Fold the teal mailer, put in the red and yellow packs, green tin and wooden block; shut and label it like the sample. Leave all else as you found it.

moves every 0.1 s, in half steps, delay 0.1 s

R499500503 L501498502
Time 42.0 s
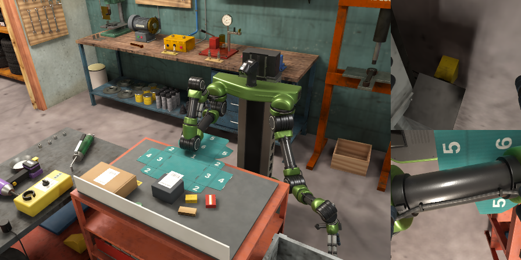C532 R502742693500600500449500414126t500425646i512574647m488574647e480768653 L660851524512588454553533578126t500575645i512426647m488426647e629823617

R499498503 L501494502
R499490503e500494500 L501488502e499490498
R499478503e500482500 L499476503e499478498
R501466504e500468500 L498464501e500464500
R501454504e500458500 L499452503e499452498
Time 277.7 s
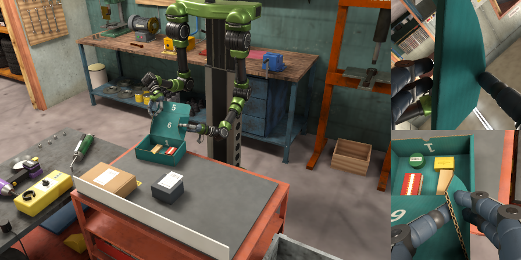C532 R427738686484572433404505528000t500494643i512506645m488513648e472732789 L470748666403491523488435425048t500533646i512468647m488468647e565730735

L495500504498508492500
L495500504497510490500i500505499m500505499
L495500506497512490500t500494499i500504500m500504500
L495500506497514490500
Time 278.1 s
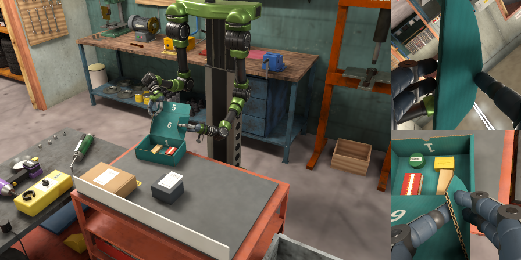C532 R427738687484572433404505528000t500494643i512506645m488513648e472732789 L469748667404495527483435426039t500529645i512473646m488472646e565730734

L495500506497512490500t500495499i500503500m500503500
L497502505497510490500t500495499i500503500m500503500
L498502507498510492500t500495499m500503499
L498504507498510492500t500495499i500503499m500503499
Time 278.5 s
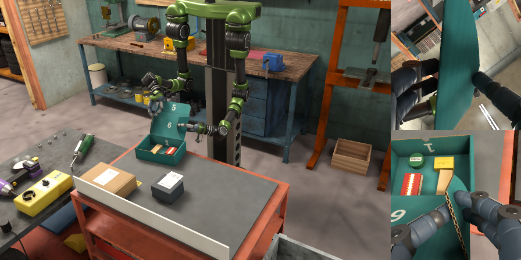C532 R427738687484572433404505528000t500494643i512506645m488513648e472732789 L468748667406501533475434429033t500526645i512476646m488475646e564730733

L498504507497510490500i500502500m500503500
Rt500519488 L498504507497510490500t500496499i500502500
L500502506499510490500m500502500
L500502506499510492500t500496500i500502500m500502500
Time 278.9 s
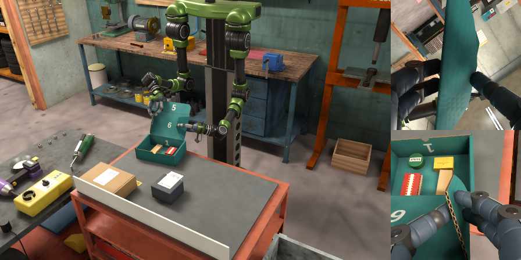C532 R427738687484572433404505528000t500494643i512506645m488513648e472732789 L468749668408506538468435431028t500523644i512478646m488478646e563730732

L502502506499510492500
L502504506499512492500t500496500i500502500m500502500
L500504506499514490500t500496499i500502500m500502500
L500502506498514488500t500495499i500502500m500502500
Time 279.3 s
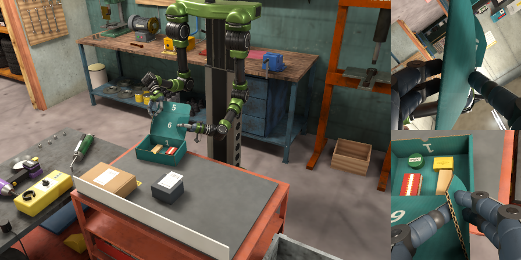C532 R427738686484572433404505528000t500494643i512506645m488513648e472732789 L468750669410510543461436434024t500521645i512480646m488480646e562731731

L501502504499510490500i500502500m500502500
hold
Lt500496500i500502500m500502500
hold
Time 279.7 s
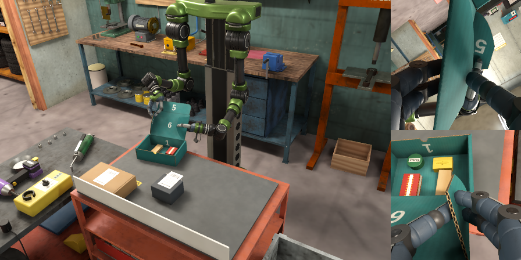C532 R427738686484572433404505528000t500494643i512506645m488512648e472732789 L468750670414515548454438436020t500519644i512482646m488482646e561731729

Lt500496499i500502500m500502500
Lt500496499i500502500m500502500
Lt500496499i500502500m500502500
Lt500496499m500502500
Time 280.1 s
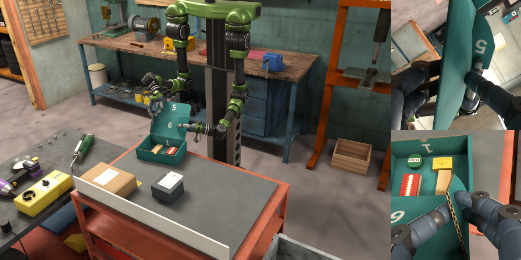C532 R427738686484572433404505528000t500494643i512506645m488512648e472732789 L468750670414515548454438436016t500517645i512484646m488484646e561731729

Li500502500
Lt500496499m500502500
L501498502t500495498i500503499m500503499
Lt500494498i500503499m500504499
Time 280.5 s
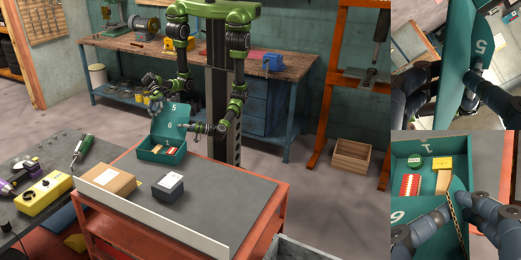C532 R427738686484572433404505528000t500494643i512506645m488512648e472732789 L468750670414515548454438436013t500516644i512486646m488485646e561731729

Lt500494498i500503499m500505499
Lt500494498i500504499m500505498
Lt500494498i500505499m500506498
Lt500494498i500505498m500507497
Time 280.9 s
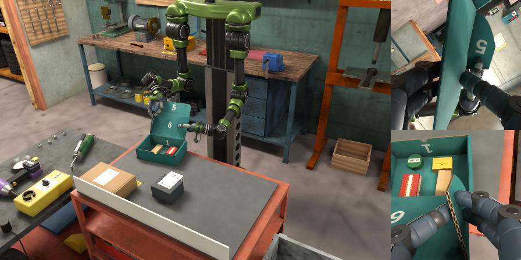C532 R427738686484572433404505528000t500494643i512506645m488512648e472732789 L467750670414515548454438436008t500512643i512488645m488487645e561731729

Ri500485492m500485494 Lt500494498i500506498m500507498
R503500503t500524484i500481489m500480491 L501498496500504500500t500494498i500506498m500508498
R506500505t500525483i500480489m500479491 L500498487500510500500t500493498i500507498
R508500506i500479488m500478490 L499498477500518500500t500492497m500509497
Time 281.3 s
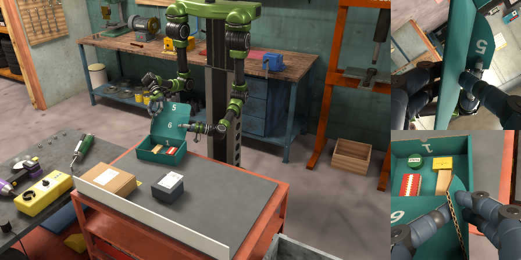C532 R427738686484572433404505528000t500494642i512506645m488512648e472732789 L467750670414515549453438437006t500511643i512489645m488488645e561731729

R508500506 L498498467500524500500t500490496i500508497m500510496
R510500505 L496498461500528500500t500489496i500509497m500511496
R512498505t500526482m500480491 L494498456500530500500t500489495i500510496m500512495
R511498503 L493498458500530500500t500488495i500511496m500513495
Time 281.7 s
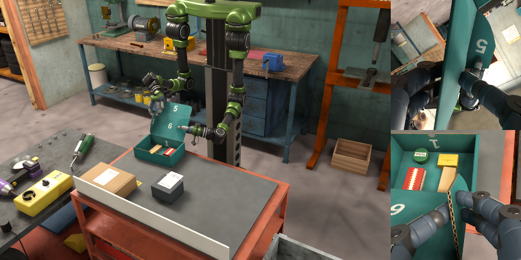C532 R429738687484572433404505528000t500494643i512507645m488510647e472732790 L467750665421515560446438443005t500510644i512489645m488488646e556732720

R511498503t500525483m500483492 L492500461500528500500t500487494i500511495m500514494
L495500470500520500500t500486494i500512495m500515494
hold
Ri500477488m500486493 Lt500485493i500513494m500516493
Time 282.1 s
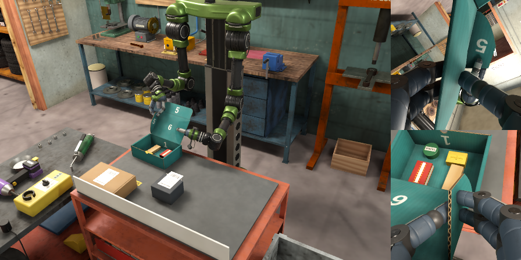C532 R430738687484572433404505529000t500493643i512507645m488508647e473732791 L466751659430514570438438451004t500510644i512490645m488488646e550732706

L501498497t500483492i500514494m500517493
hold
L502498499t500482491i500515493m500518492
R497500505499502496500t500521487i500482492m500490496
R488500508493518477500t500508497i500494498m500497499 Lt500481490i500516492m500519491
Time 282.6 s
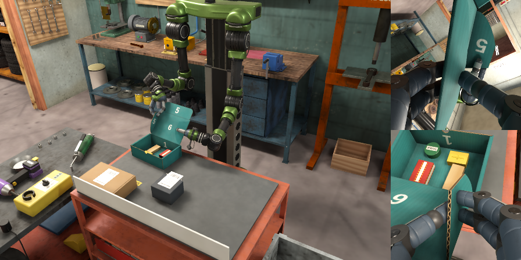C532 R430738687484572433404505529000t500492643i512507645m488508647e473732791 L466750659431514571438438452004t500510644i512490645m488488646e549731704

R477502514485536454500t500499500i500501500m500501500
R468502519480552437500t500498500i500502500m500502500 Lt500479489i500518491m500520490
R466504517478558431500t500498499i500504500m500504500
R475504514483544447500t500497499i500504500m500505500 Lt500478488i500519491m500521489
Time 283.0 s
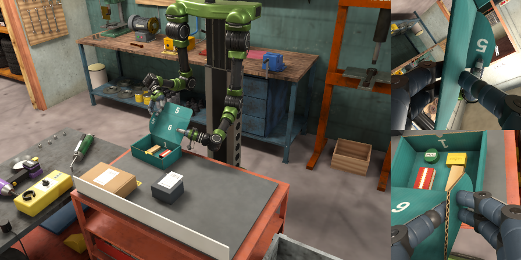C532 R428738688487571431412524542002t500489644i512508645m488509647e476731793 L466751658431514571438438452004t500510644i512490645m488489646e549731704

R482498508t500496500i500505501m500507500
R478476509496502495500t500491501i500508501m500507500 Lt500477487i500520490m500522489
R466452511499486511500t500492502m500506500
R452432515500476521500i500506501m500505500 Lt500476486i500521489m500523488
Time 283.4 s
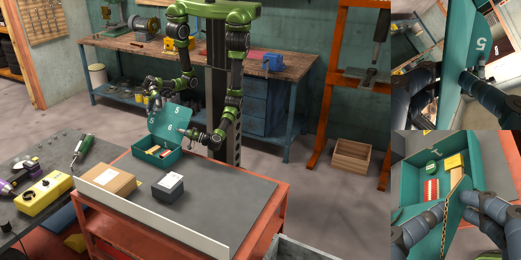C532 R424738690490569428429546554012t500485644i512514646m488515647e480731794 L466750658431514571438438452003t500510644i512490645m488489646e549731704

R446430515500468525500
R447448511501452535500
R453472504499438549500t500498500i500503500m500502500 L500498500501502497500
R460492500490440560500m500502500 L496494495512502490500
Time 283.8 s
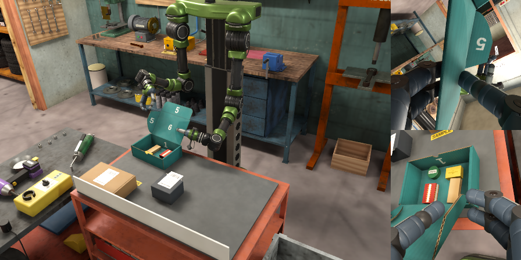C532 R416728691493567427416536541023t500479645i512519647m488520647e470732785 L466750658431514571438438452003t500510643i512490645m488489646e549731704

R466504500477450566500t500498500m500502500 L490488488522500483500
R475508502469460573500 L486484483532500475500
R482508502467464580500i500501500 L485484480535500472500
R486510502470462589500 L484484478539500471500
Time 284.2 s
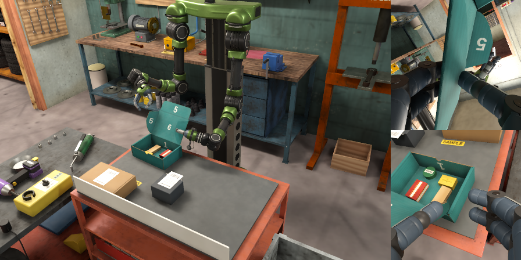C532 R410727691494558419401505512027t500477645i512522646m488522647e463732780 L465749657432513572434448446003t500510643i512490645m488489646e549731703

R490510501473458599500t500498500i500502500m500502500 L482486476539500471500
R492510501480452607500 L482490476539500471500
R496510501485444612500t500499500i500501500 L482492476535500472500
R499510503495436615500 L488494483525500479500
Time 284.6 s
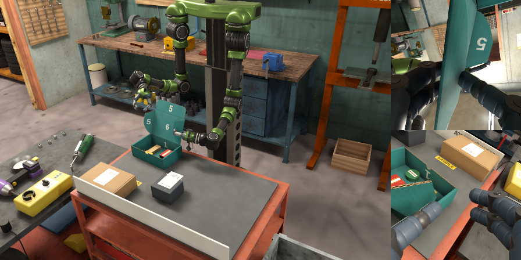C532 R408729691488539409411456493030t500476645i512523646m488523647e467732782 L462747653434507575427472438003t500510643i512490645m488489646e547731699

R501510502500430613500t500499500i500501500m500501500
R503508503505426608500
R505508503506422599500t500498500i500502500m500501500 L500498500
R507508502507420588500t500499500m500501500
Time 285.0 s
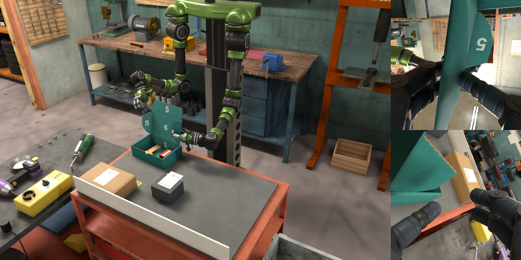C532 R407730691500532405460413470032t500475645i512524647m488524647e466732782 L460746651434505575425485435003t500510643i512490645m488489646e546730697

R509508501508418577500i500501500
R509508501506418565500
R511510501501420556500t500499500i500501500m500502500
R511510503492422553500 L501498502502500499500
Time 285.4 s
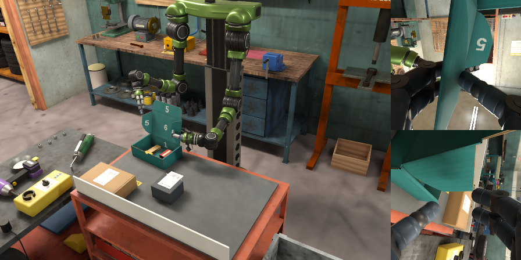C532 R409732691524541412517409462034t500474645i512525647m488525647e461732778 L460746651434505575425485435003t500510643i512490645m488489646e546730697

R511510503477426553500
R512512505464432558500
R512512505452436561500t500498500i500502500m500501500
R512512505443440564500
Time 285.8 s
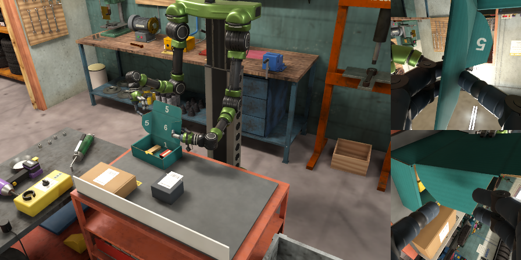C532 R411734691546544423555418486036t500473645i512526647m488526647e458732777 L460746651434505575425486435003t500510643i512490645m488489646e546730697

R512512505437442566500t500498500m500502500
R509512503435446565500 Lt500477487i500522488m500524487
R507512502432448564500
R503512503430450562500
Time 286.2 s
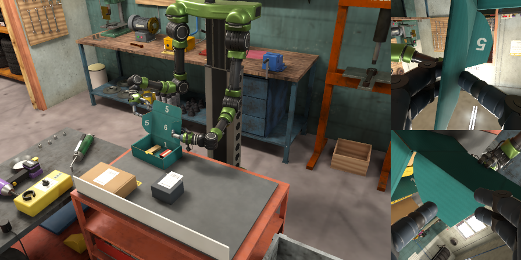C532 R413736691557538427577444531039t500471645i512528647m488528647e464732781 L460746651434505575425486435003t500510643i512490645m488489646e546730697

R501512502430454558500
R499508503449468544500
hold
R501500502487494511500
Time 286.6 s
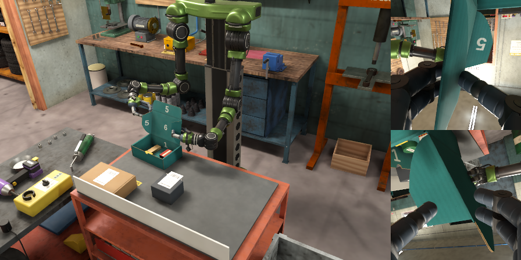C532 R414737692565531431575487564040t500471645i512528647m488528647e466732782 L460746651434505575425486435003t500510643i512490645m488489646e546730697

hold
hold
hold
hold
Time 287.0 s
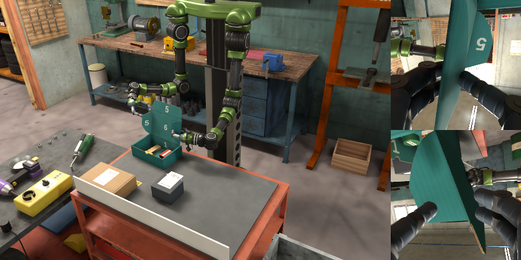C532 R413737692565530430574494567040t500471645i512528647m488528647e466732782 L460746651434505575425486435003t500510643i512490645m488489646e546730697

R509498489t500493500i500507500m500506500
R517496476498500501500t500496500i500504500m500504500
R524494463499500503500t500494500i500507500m500506500
R527494460497502503500
R528494462t500497500
